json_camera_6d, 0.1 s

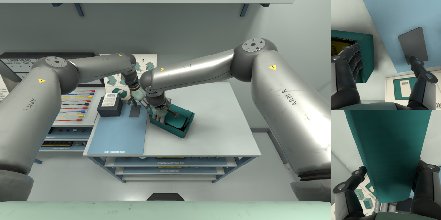R -5 16 728, 14 29 95, -47 86 -20, 79, tips 0 -54 144, 23 43 146, 0 43 146, -23 44 146. L -134 -17 812, 19 69 70, -85 -25 47, 109, tips 0 64 145, 23 -63 147, 0 -63 147, -23 -63 147. Base. Head 0 52. Camera 1559, 0 -61 -79
{"right": {"position": [-0.005, 0.016, 0.728], "rotation": [0.874, 0.414, -0.255, -0.467, 0.862, -0.199], "gripper": 0.079, "thumb": [0.000, -0.054, 0.144], "index": [0.023, 0.043, 0.146], "middle": [0.000, 0.043, 0.146], "ring": [-0.023, 0.044, 0.146]}, "left": {"position": [-0.134, -0.017, 0.812], "rotation": [-0.496, 0.683, -0.536, -0.848, -0.246, 0.470], "gripper": 0.109, "thumb": [0.000, 0.064, 0.145], "index": [0.023, -0.063, 0.147], "middle": [0.000, -0.063, 0.147], "ring": [-0.023, -0.063, 0.147]}, "base": [0.000, 0.000, 0.000], "head": [0.000, 0.908]}

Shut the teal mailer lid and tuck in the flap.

{"right": {"position": [-0.010, 0.018, 0.714], "rotation": [0.873, 0.413, -0.260, -0.481, 0.817, -0.318], "gripper": 0.081, "thumb": [0.000, -0.054, 0.144], "index": [0.023, 0.047, 0.146], "middle": [0.000, 0.048, 0.146], "ring": [-0.023, 0.048, 0.146]}, "left": {"position": [-0.134, -0.007, 0.822], "rotation": [-0.496, 0.679, -0.542, -0.858, -0.286, 0.428], "gripper": 0.105, "thumb": [0.000, 0.064, 0.145], "index": [0.023, -0.053, 0.149], "middle": [0.000, -0.058, 0.147], "ring": [-0.023, -0.057, 0.148]}, "base": [0.000, 0.000, 0.000], "head": [0.000, 0.908]}
